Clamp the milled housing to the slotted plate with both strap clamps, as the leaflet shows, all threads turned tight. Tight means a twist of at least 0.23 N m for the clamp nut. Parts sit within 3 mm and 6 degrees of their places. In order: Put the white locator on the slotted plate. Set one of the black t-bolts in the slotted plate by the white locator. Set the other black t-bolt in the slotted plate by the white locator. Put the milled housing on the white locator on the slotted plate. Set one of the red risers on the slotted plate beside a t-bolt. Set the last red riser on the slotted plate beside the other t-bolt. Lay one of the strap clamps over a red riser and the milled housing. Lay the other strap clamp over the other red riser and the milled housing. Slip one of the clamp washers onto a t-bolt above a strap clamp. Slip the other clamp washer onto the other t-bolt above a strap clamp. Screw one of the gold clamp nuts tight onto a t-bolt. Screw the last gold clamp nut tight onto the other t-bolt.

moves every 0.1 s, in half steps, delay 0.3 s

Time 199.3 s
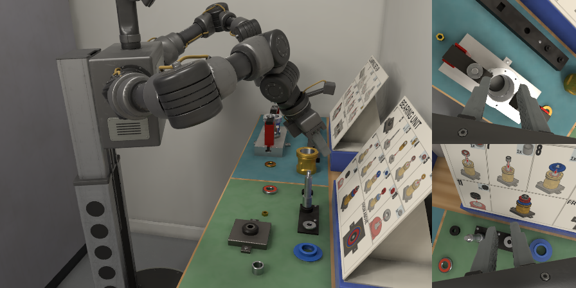C523 R563596460554584510519500402018e486543408 L556609620536593495521487403037e502529674

L516500550494464508500
L516500552496464508500
L516502550496464506500
L513502548496464506500
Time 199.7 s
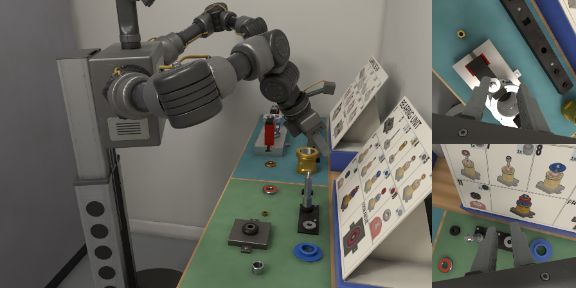C523 R563596460554584510519500402018e486543408 L560609630531595500547485413037e500529675

L512504547494464506500
L512510545494464506500
L509520542494464506500e503502497
L508526535494464508500e507496489
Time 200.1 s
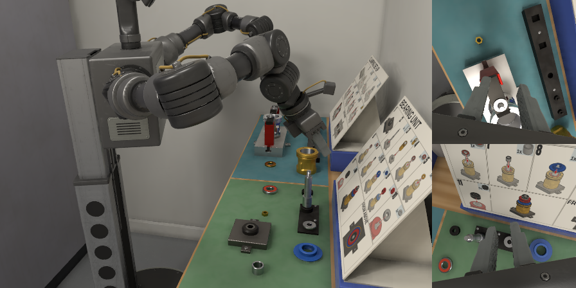C523 R563596460554584510519500402018e486543408 L563609641525597504569485429037e500530676

L507532531494464508500e513508489
L505542526494464508500
L502552525495464510500
L502558523493466511500
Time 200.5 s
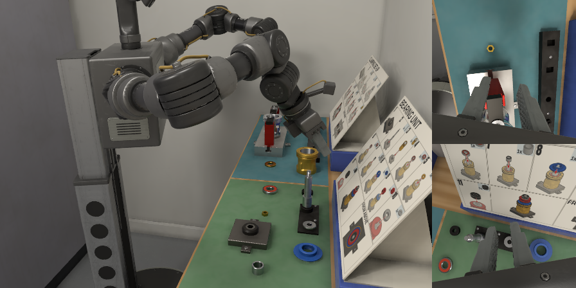C523 R563596460554584510519500402018e486543408 L565613649519598505586486451037e501531676

L503562520493466511500
L502564518493466511500
L501566515493468511500
L500564513495472510500
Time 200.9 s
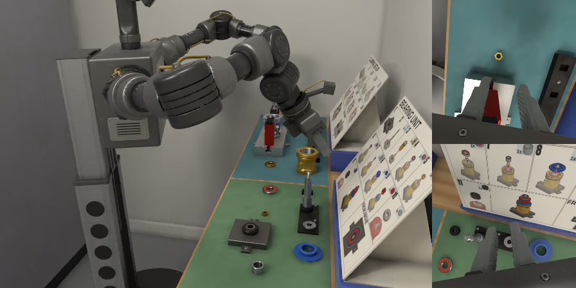C523 R563596460554584510519500402018e486543408 L566624655510599504596491475037e505538675

L501556508496482506500
L499544504499492503500
L499528503500496500500
L500512500
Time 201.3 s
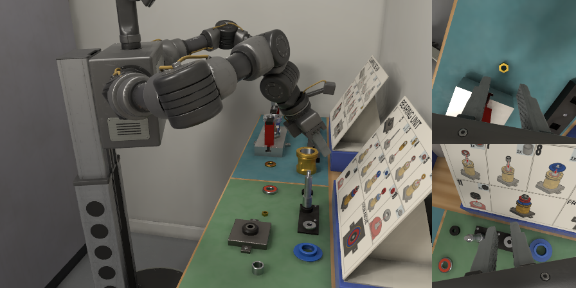C523 R563596460554584510519500402018e486543408 L566637658501600501600499499037e509548672

L500504500
hold
hold
hold
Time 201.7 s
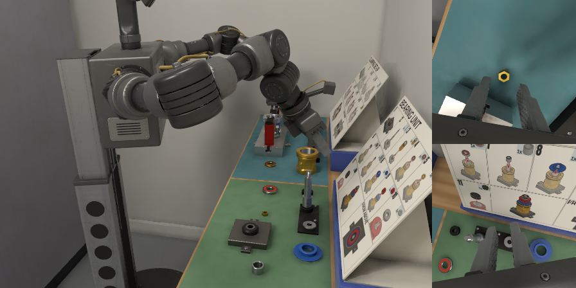C523 R563596460554584510519500402018e486543408 L566644659500600500600500503037e510553672

L499516498
L499530498500502500496
L500536500
L501530502500500500493
L500528500
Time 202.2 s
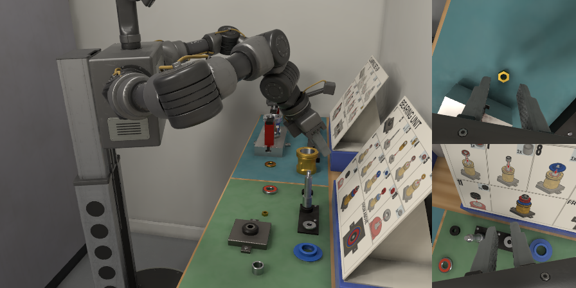C523 R563596460554584510519500402018e486543408 L566645658500600500600500503037e511553672

L499524498
L500514500
hold
L498500501
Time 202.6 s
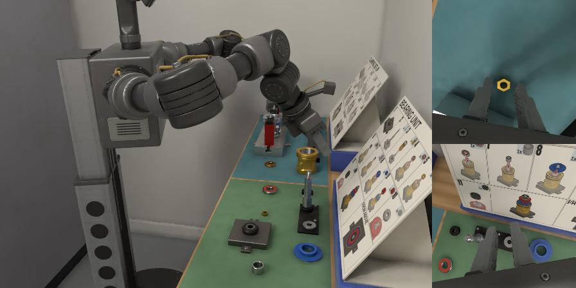C523 R563596460553584510519500402018e486543408 L566652658500600500600500502030e511558671

L498500501500500500497
hold
hold
L500500500500500500473
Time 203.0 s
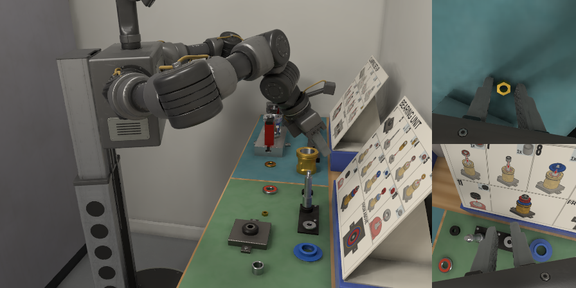C523 R563596460554584510519500402018e486543408 L566654658500600500600500502030e512559671

hold
hold
hold
hold
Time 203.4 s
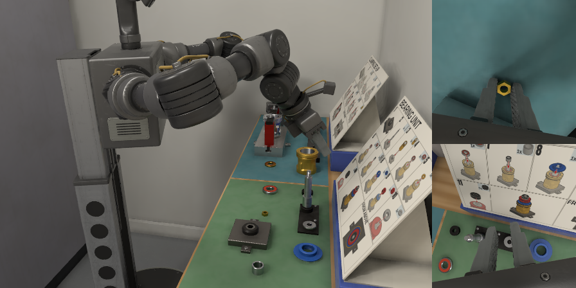C523 R563596460554584510519500402018e486543408 L566654658500600500600500502016e512559671

L500480500
L499458498
L499434498500492500500
L497418497500482500500
L497406492500476500500
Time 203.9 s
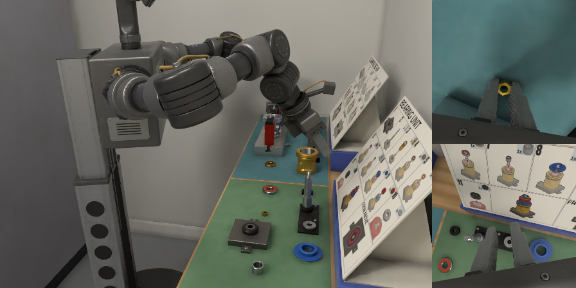C523 R563596460553584510519500402018e486543408 L566653658500600500600500502016e511558671

L498402488501472502500e492432490
L495414480501466502500e493430486
L492430473501464502500e491440486
L489446468498464501500e494458489
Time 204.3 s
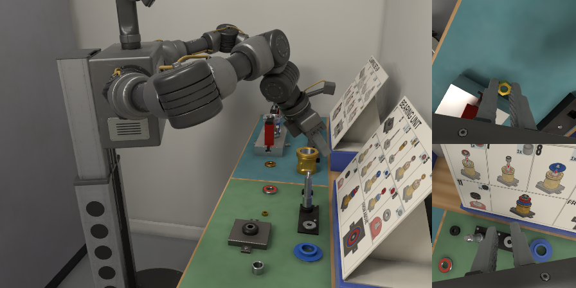C523 R563596460554584510519500402018e486543408 L566637658501600500599499513016e509549673

L489454468498464501500e494464489
L487462464500464500500e497466486
L488468462500464500500e498466484
L488470460500464500500e498468484
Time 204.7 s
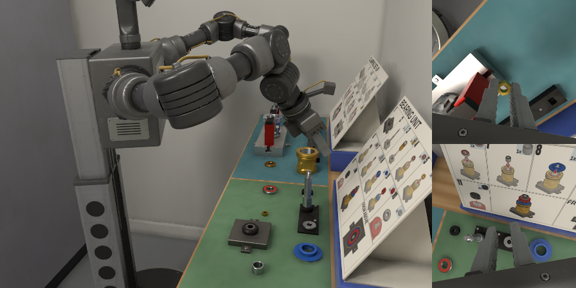C523 R563596460553584510519500402018e486544408 L565621652500600500593500538016e508537670

L488472460501464502500e497476486
L488472460500464500500e498476484
L488474462498462501500e498474482
L489474464498462501500e498476484
